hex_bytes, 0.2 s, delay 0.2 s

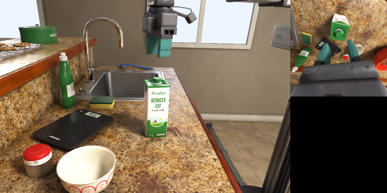R 39 96 602, -1 100 0, 52 0 -86, 48. Camera 1278, 1 37 93, 100 -2 0

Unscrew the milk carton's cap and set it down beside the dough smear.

8028009028008008007D2
